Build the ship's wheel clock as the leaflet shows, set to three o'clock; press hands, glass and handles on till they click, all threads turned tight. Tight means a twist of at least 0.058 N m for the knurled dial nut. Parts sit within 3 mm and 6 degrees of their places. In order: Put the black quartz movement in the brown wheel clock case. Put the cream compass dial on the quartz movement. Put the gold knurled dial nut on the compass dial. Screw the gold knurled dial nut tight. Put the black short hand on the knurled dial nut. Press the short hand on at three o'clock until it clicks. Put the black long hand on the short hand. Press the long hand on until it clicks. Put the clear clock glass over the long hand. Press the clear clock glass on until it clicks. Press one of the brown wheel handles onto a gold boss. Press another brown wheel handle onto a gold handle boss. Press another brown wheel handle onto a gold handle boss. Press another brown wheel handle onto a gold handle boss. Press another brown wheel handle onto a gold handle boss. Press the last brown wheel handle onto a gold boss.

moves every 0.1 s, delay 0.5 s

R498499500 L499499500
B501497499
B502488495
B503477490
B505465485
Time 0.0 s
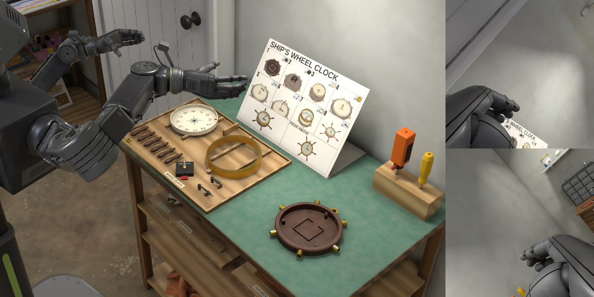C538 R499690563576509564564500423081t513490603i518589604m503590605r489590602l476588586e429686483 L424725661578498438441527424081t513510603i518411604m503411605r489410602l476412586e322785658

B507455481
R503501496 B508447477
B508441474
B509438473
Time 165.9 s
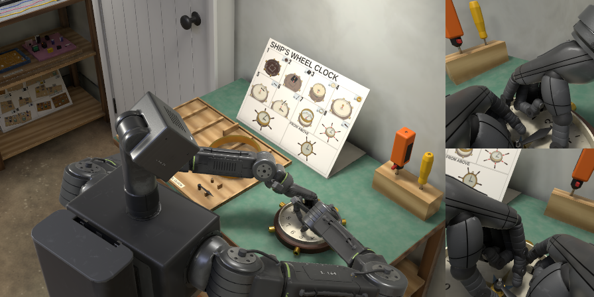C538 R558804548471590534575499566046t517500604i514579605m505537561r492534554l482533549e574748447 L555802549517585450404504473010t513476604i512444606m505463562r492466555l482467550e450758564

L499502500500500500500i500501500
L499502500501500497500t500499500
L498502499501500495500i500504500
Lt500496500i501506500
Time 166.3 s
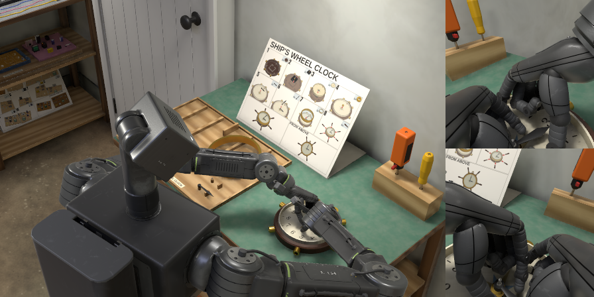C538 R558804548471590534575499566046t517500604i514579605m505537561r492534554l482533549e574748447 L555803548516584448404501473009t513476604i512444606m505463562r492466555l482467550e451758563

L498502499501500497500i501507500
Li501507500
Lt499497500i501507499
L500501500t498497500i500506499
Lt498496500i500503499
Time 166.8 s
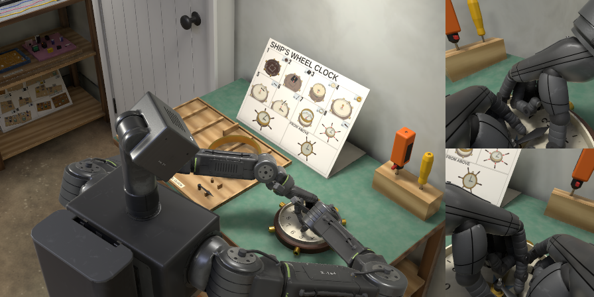C538 R558804548471590534575499567045t517500604i514579605m505537561r492534554l482533549e574748447 L555803548518584449404504473008t513475604i512445606m505463562r492466555l482467550e450759563

Lt498496500
Lt498496500
Lt498496500
Lt498496499i501508498
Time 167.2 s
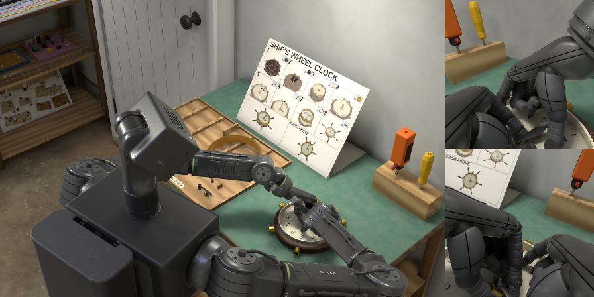C538 R558804548471590534575499567045t517500604i514579605m505537561r492534554l482533549e574748447 L554803548520584449404506473001t514472604i513453606m505463562r492466555l482467550e449760564

Lt500488495i503517494m500500498r500500499l501500499
Lt501480490i505525488m500500497r500500497l501500498
Lt501478489i505527486
Lm500500497l501500498
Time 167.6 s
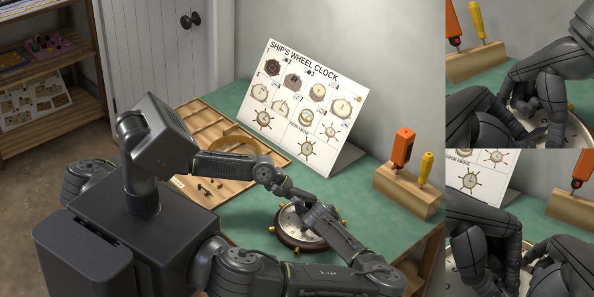C538 R558804548471590534575499567046t517500604i514579605m505537561r492534554l482533549e574748447 L555803548520584449404506473000t514469605i514454606m505463562r492466555l482467550e449760563

L499500499i505525487r500500498l500500498
Lm500500497r500500498
Lt500487495i503517492r500500498l500500498
Lt500493498i502511496m500500497r500500498
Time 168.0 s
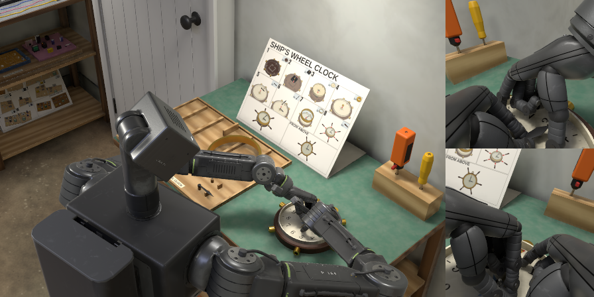C538 R558804548471590534575499566046t517499604i514579605m505537561r492534554l482533549e574748447 L555803548520584449404506473000t515466604i514457606m505463560r492466553l482467548e449760563

R499507500t497501500i499498500 Lr500500498l500499498
R499506500t497500500i499499500m500500501r500500501l500500501 Lm500500498r500499498
R499504500i499500500 Li501512495m500499498
R498500500t497499500 Lt500489496i501514494l500499499
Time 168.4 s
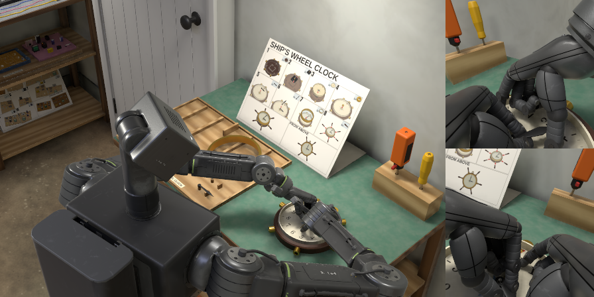C538 R558804548471590534575499566046t517500604i514579605m505537561r492534554l482533549e574748447 L555803548520584449404506473000t514464603i514458605m505463557r492467551l482467546e449760563

R498496499t496499500i498500500 Lt500487495i500517492r499499499
R498491498 Lt500485494i499518491
R499485496t495499500 Lt501482492i504520490
R498479495t498500500 Lt501480491i504522488r500499499
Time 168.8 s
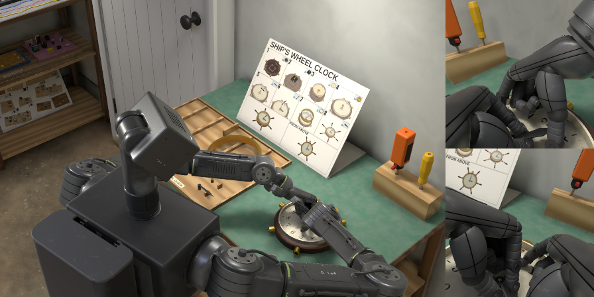C538 R558804548471590534575499566046t517500604i514579605m505537562r492534555l482533549e574748447 L555803548520584449404507473000t514465604i516458605m505463554r492466549l482466544e449760563

R500479493500499500500t500504501i500497501 Lt501479490i504523487
R503481492501497502500 Li505523487r500499499
R509486492503493504500t501502500i501498500
R517492491505487507500
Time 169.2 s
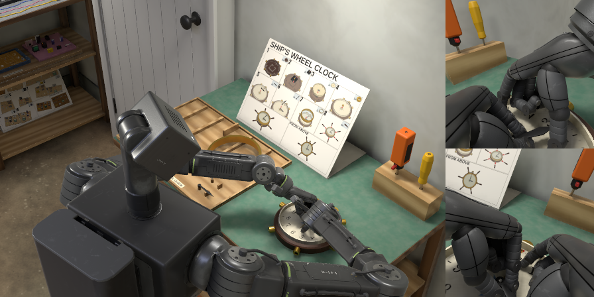C538 R558803548471590533575500566047t513499604i512579605m505537562r492534555l482533550e574748447 L555803548520584449404506473000t514466604i515459605m505462553r491465548l482465543e449760564

R524497490507483510500m500500499r500500499
R529500490508480511500t500501500i500499500m500500501r500500501
R532500491509481511500
R534500492510482511500m500500501e500498494
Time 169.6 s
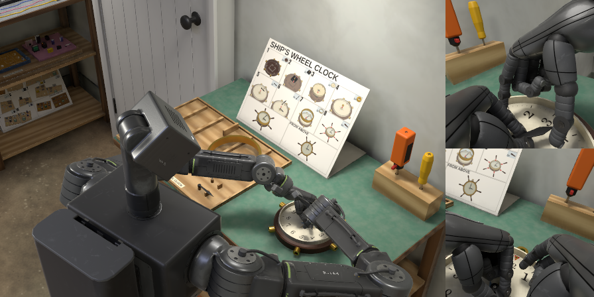C538 R558797546470589533574500568042t512502605i512577606m505537562r492534555l482533550e575745444 L555803548520584449404506473000t514465604i514459605m505462553r492464547l482465543e449760564

R530502494509485509500e498510499
R522506496508488507500e496519501
R512510498506492505500e496519504
R504511499
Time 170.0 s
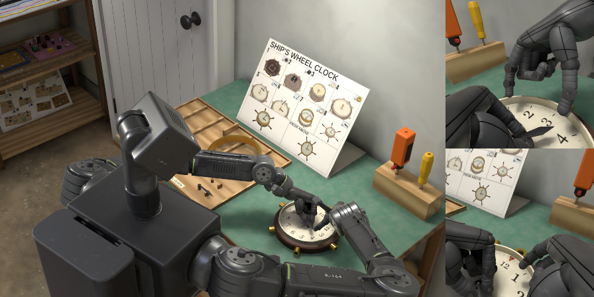C538 R563796543457585531562503578042t513502604i513576605m505537562r492534555l482533550e576741438 L555803548520584449404506473000t514465604i514459605m505462553r491464547l482465543e449760564

R501509499502498501500
hold
hold
hold
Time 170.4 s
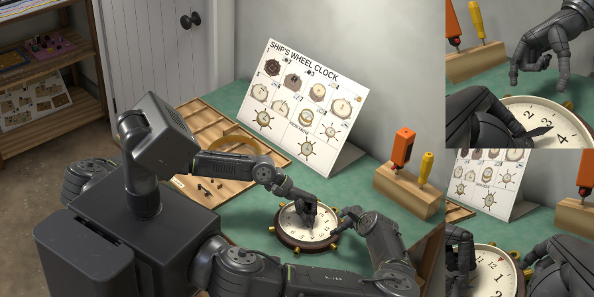C538 R573797541442576529546501589041t513503604i513576605m505537563r492534556l482533550e576742437 L555803548520584449404506473000t514465604i514459605m505462553r491464547l482465543e449760564

hold
R498501501 L499501500500494500500
R497502501 L499501500500489500500
R496505502 L499501500500484500500
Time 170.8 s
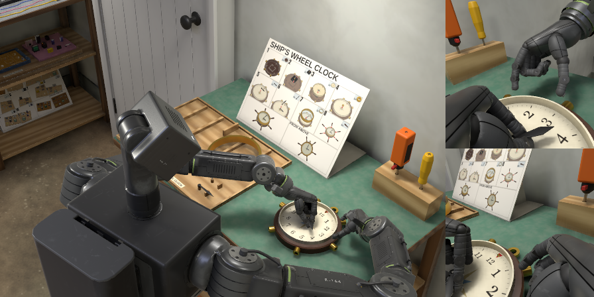C538 R574800541440574529543500590041t513503604i513576605m505537563r492534556l482533550e575746437 L555803548520584449404506473000t514465604i514459605m505462553r491464547l482465543e449760564

R496507502 L499501500500482500500
R496509502 L500501500500481499500
R498508501 L500501500500481499500
R498507500 L500501499500481499500
R499506500 L500501499500481500500e498514493
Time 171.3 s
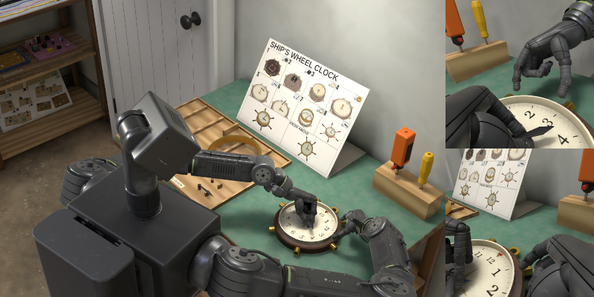C538 R574800541440574529543500590041t513503604i513576605m505537563r492534556l482533550e575746437 L555803548522584450405506469000t514465604i514459605m505462553r491464547l482465543e448759564

R498506500t499501500 L500501500500481500500
R498506500i499500500 L501501500500482500500
L500501501500486499500
Ri498500500
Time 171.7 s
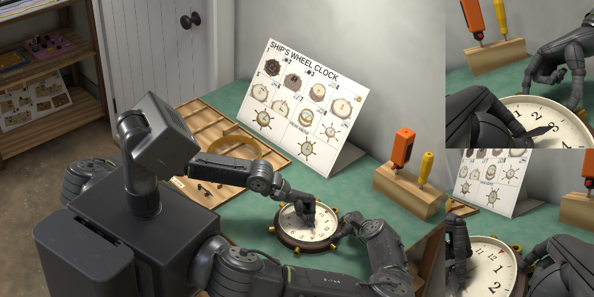C538 R573803542440574529543500590041t513503604i513576605m505537563r492534556l482533550e575748438 L555803548531584455413506451000t514465604i514459605m505462553r491464547l482465543e446761564

Rt497502500 Lt502482492i504521489
Ri497500500 L500501501t501487495i503516493
Rt496502500 Lt501493498i502510496m500500501r500500501l500500501
Lt500495498i501508497m500501503r500501503l500501502
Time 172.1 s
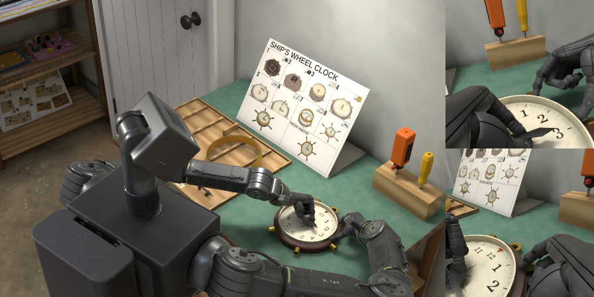C538 R573803541440574529543500590041t515502604i514576605m505537563r492534556l482533550e575748439 L556803548539584462424506435000t513465604i514459605m505462553r491464547l482465543e446765562

Rt496502500i497500499 L499500500t500493498i501509497l501501503
Ri496500499 L499500500t500492497i501510496m500501503r500501502
Rt495503500 Lt500494498i501508497r500500501
Lr500500501
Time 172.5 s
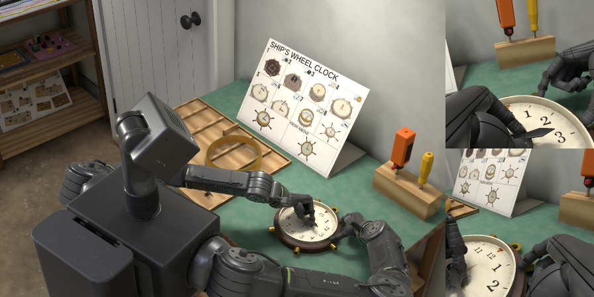C538 R573803541440574529543499590041t515502604i514576606m505537563r492534556l482533550e575748439 L556803548542584465429507430000t513465604i514458605m505462553r491464547l482465543e446767561

Rt495504500 Lm500500501r500500501
Lt500497499i501505498m500500502r500500501l500500501
Rt495504500i496501500 Lt500503500i500496500m500500503r500501502l500501502
L500501501t500509500i499488500m500500504r500501504l500501502
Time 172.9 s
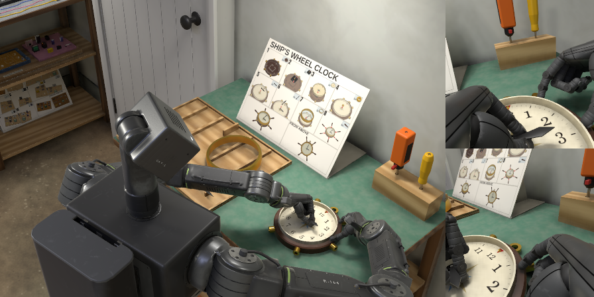C538 R573803542440574529543499590042t515502604i514575605m505537563r492534556l482533550e575748439 L556803549542584465429507430000t513466604i514458605m505463556r492465550l482466546e446767561

Rt495505500 Lt500510500i499488500r500501504l500501502
Lt499509501m500500502r500500502
Rt495505500 Lt498507501r500500501l500500501
Lt498506501l500500501
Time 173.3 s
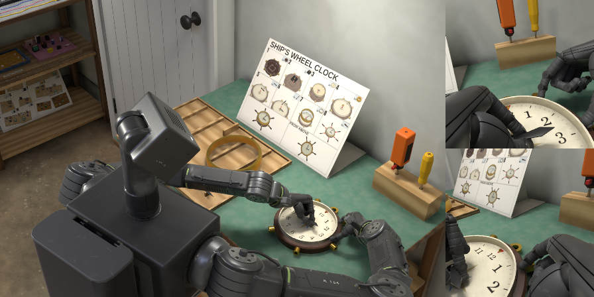C538 R573803542439574529543499590041t514502604i513575605m505537563r492534556l482533550e575748439 L556803549542584465429507430000t513466604i514458605m505464558r492465551l482466546e446767561

Lt498506501
Rt495506500
Lt497505501
Lt497505501
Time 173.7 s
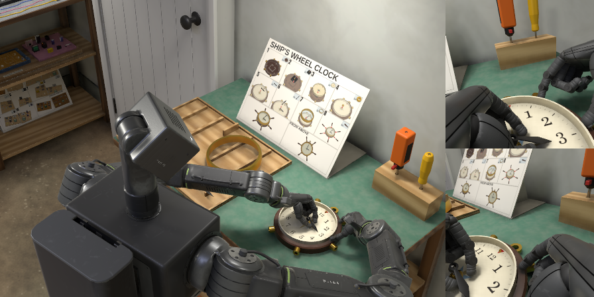C538 R573803541440574530543499590041t514502604i513576605m505537563r492534556l482533550e575748439 L556803549543584465429507430005t514473604i513446605m505464562r492466555l482468549e446767561

Ri497500499 Lt497505501
Rt494507500
Lt496505501
hold
L499501499
Rt494508500i497499500 L499500499
L498498499501500501500
L497496499501501502500t496505500
Rt494509500 L497495500504502505500
Rt495509500i497499500 L498494501508504509500
L499495503512505514500t502497500
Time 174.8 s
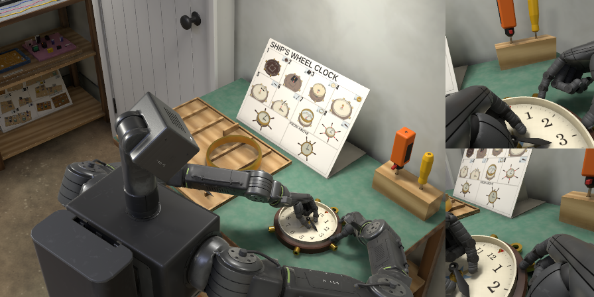C538 R573803541439574529543500590041t514503604i513576605m505537563r492534556l482533550e575748439 L556803549543584465429507430009t513476605i513445605m505464562r492466555l482468550e446767561

L499496503515506517500t503496500
L499496504516506518500t503496500
Rt496510500 L499496504515506518500
L499496503513505516500
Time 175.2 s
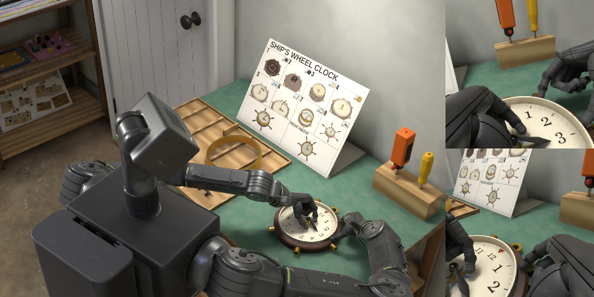C538 R573803541439574529543500590041t514503604i513576605m505537563r492534556l482533550e575748439 L555802548541585466429506430013t510481605i513445605m505464562r492466555l482468550e446766561

Ri497498500 L499497503510504513500
L500498502507503508500
Rt496509500
hold
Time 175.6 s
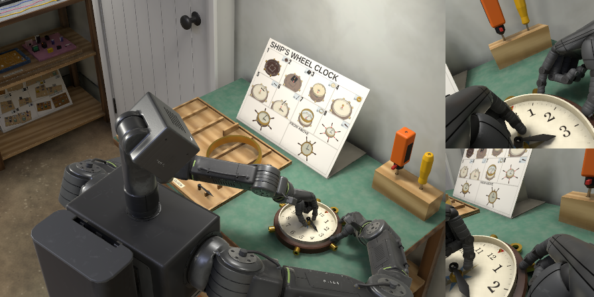C538 R573803541439574529543500590041t514503604i513576605m505537563r492534556l482533550e575748439 L554801550525594477424504435011t512478605i513445605m505464562r492466555l482468550e451760562

Rt496508500
hold
Rt496507500
Lt500497500i499501500
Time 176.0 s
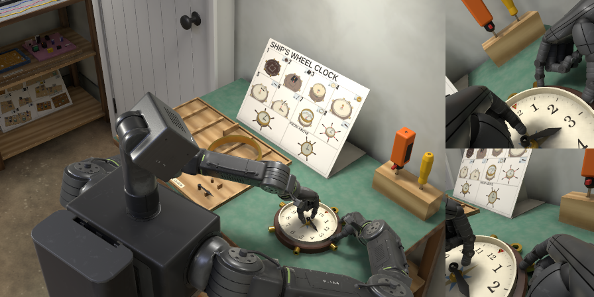C538 R573803541440574530543499590040t514504604i513576605m505537563r492534556l482533550e575748439 L554800551509599488421500439010t512477605i513445605m505464562r492466555l482468550e457755561

Lt500494500i500504500
Rt496506500 Li500505500
Lt500496500i501505500
Lt501494499i501505499m500500499r500500499
Rt496505500 Lt501495498m500500498r500500498l500499498
Lt500494498i500505498m500500497r500500497
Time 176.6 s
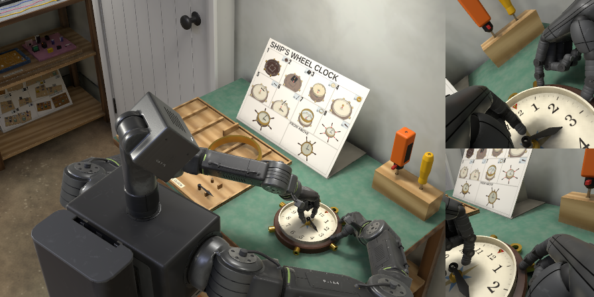C538 R573803541440574530543499590038t515505604i513576605m505537563r492534556l482533550e575748438 L554800551508599489420500440008t513476605i513446605m505464562r492466555l482468550e458754561

hold
Lm500500498r500500498l501500498
Rt496504500 Lm500500498r500499498
hold
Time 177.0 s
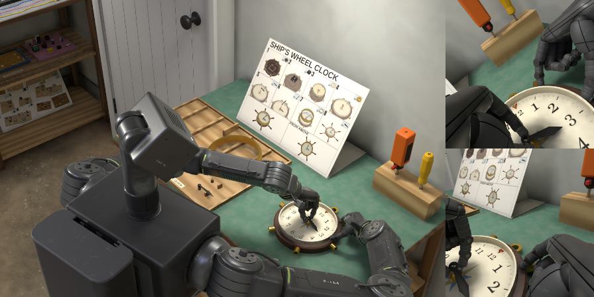C538 R573803542440574530543499590039t515505604i513576605m505537563r492534556l482533550e575748438 L554800551508599489420500440001t513471605i514450605m505464562r492466555l482468550e458754561

hold
L499500500498500499500
Rt496503500 L499500501496500497500e496499503
L498500501493501495500
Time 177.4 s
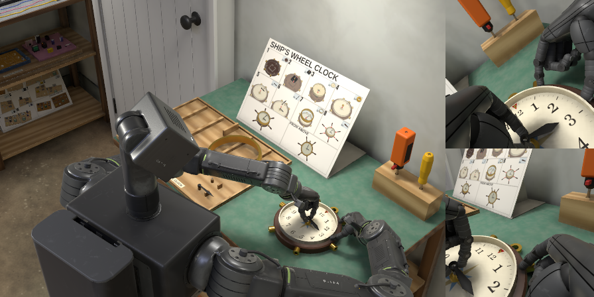C538 R573803542440574530543499590039t515505604i513576605m505537563r492534556l482533550e575749438 L554800551508599489420500440001t513471604i513451605m505463559r492466552l482467547e458754561

L498501502490502493500
L498501502487502491500
Rt496503500 L498501503486502490500
Rt496502500 L498501502485502489500
L497501503485501489500
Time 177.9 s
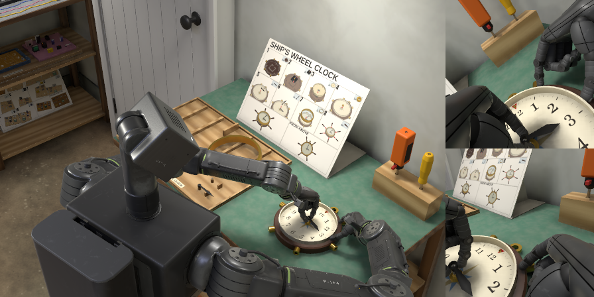C538 R573803542440574530543499590039t515505604i513575605m505537563r492534556l482533550e575748438 L554800551509599488420500440001t512471604i513451605m506463558r492466551l482467546e457755561

L497501502486501489500
L497501503487501490500
Rt496502500 L498501502489501492500
Rt496501500 L499501502492501494500
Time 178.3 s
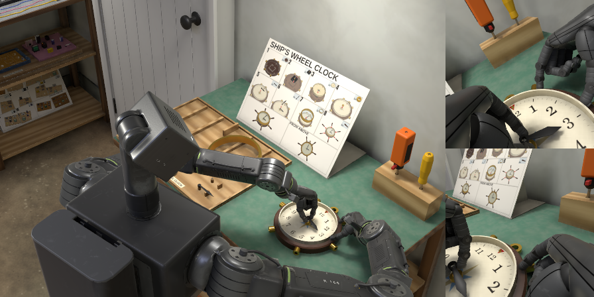C538 R573803542440574530543499590039t515505604i513575605m505537563r492534556l482533550e575748439 L554800551517596476419499441000t512470604i513451605m506463558r492466551l482467546e453757563

Ri497500500 L499501501495501496500
hold
hold
hold
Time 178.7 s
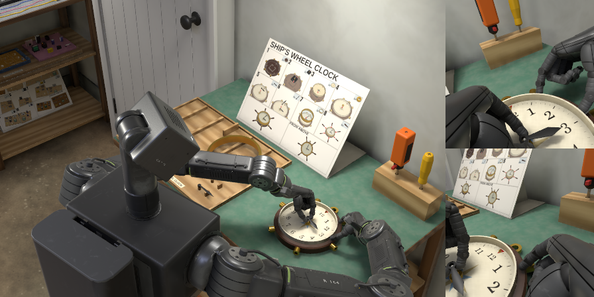C538 R573803542440574530543499590039t515504605i513575605m505537563r492534556l482533550e575748438 L553800551526589463418500442000t512470604i513451605m506463558r492466551l482467546e447761564

hold
Rt496500499 L499501500499497500500
L499501500498495500500
Ri497501499 L499502500497493500500
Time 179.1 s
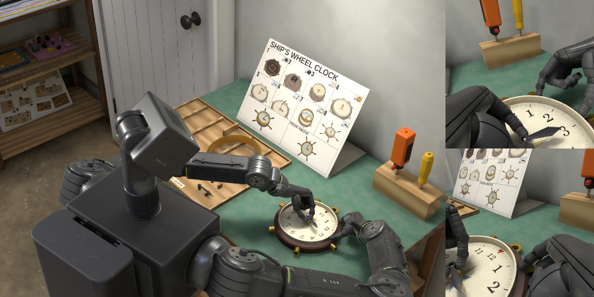C538 R573803542440574530543499590039t515504605i513575606m505537563r492534556l482533550e575748438 L553800551531584455418500443000t512470604i513451605m506463558r492466551l482467546e445762564

L499502500497492501500
Rt496500500 L499503500497491501500
L500502500497492501500
L500502500498494500500
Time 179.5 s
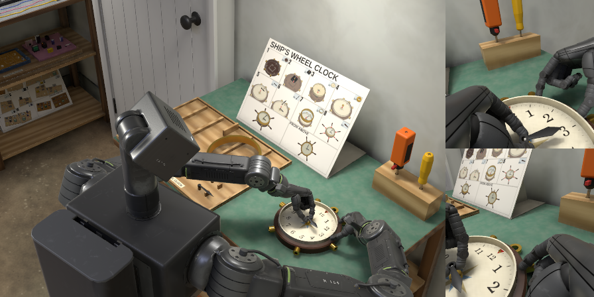C538 R573803542440574530543499590039t515504604i513575606m505537563r492534556l482533550e575748438 L553801551531584455418501443000t512470604i513451605m506463558r492466551l482467546e445762564

hold
Rt496501501 L499502500
hold
Ri497501500
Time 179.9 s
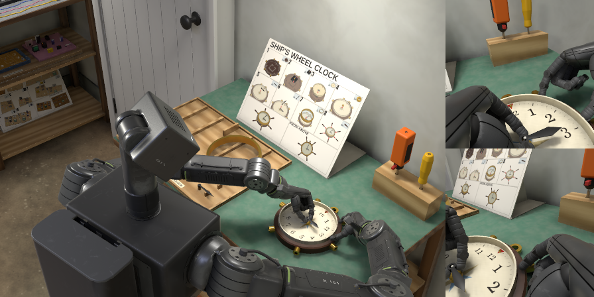C538 R573803542440574530544499590039t515504604i513575605m505537563r492534556l482533550e575748438 L553801551535582455423498437000t512470604i513451605m506463558r492466551l482467546e444764563

L499501500
Rt496500500
L500501500
hold
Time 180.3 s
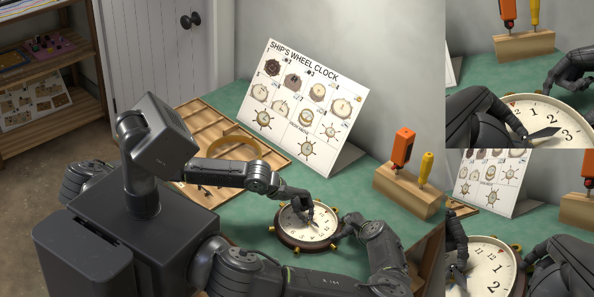C538 R573803542440574530543499590039t515504604i513575605m505537563r492534556l482533550e575748438 L553802551537582456426497433000t512470604i513451605m506463558r492466551l482467546e444766562

Rt496499499
Ri497502499
hold
hold
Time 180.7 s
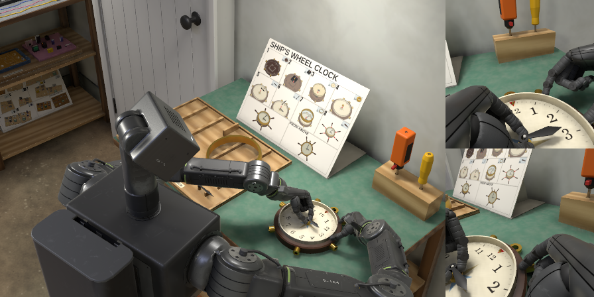C538 R573803542440574530543499590039t515505605i513575605m505537563r492534556l482533550e575748439 L553802551537582456426497433000t512470604i513451605m506463558r492466551l482467546e444766562

Lt501496499i500503500
hold
Ri497502500
hold
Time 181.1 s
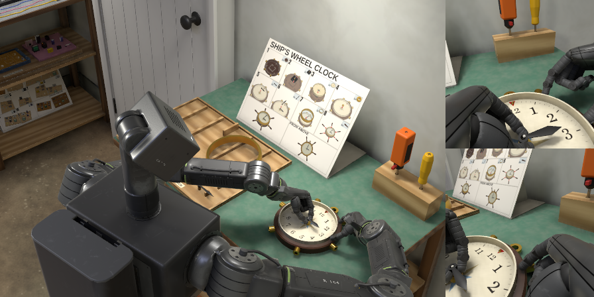C538 R573803542440574530543499590039t515504604i513575605m505537563r492534556l482533550e575748439 L553802551537582456426497433000t512469604i513452605m506463558r492466551l482467546e444766562

hold
Rt496499500 Lt500497499i500502499
Lt500498500m500500501r500500501l500500501
Li500501500
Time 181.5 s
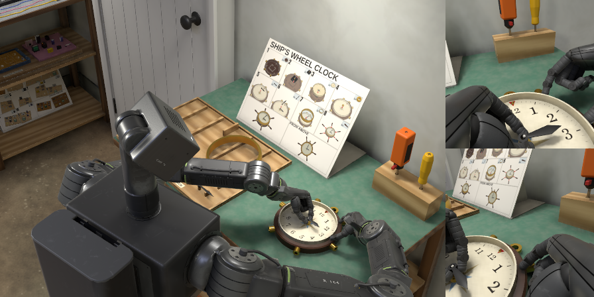C538 R573803542440574530543499590039t515504604i513575605m505537563r492534556l482533550e575748439 L553802551537582456426497433000t513469604i513452605m506464558r492466551l482467546e444766562

Lt501496499i501503499
hold
Li500503499
L500500499t500498500i500501500
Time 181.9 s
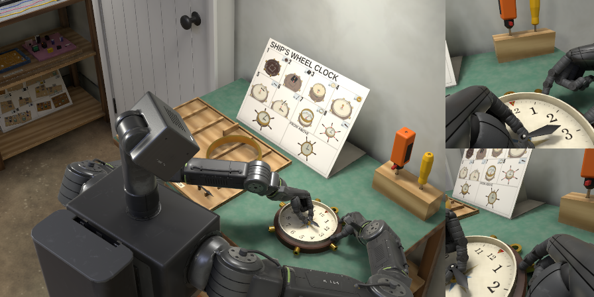C538 R573803542440574530544499590039t515504604i513575605m505537563r492534556l482533550e575748438 L553802551537582456426497433000t513469604i513452605m506464558r492466551l482467546e444766562

Lt500497500i500502500
hold
Ri497503499
Lt500498499m500500501r500500501
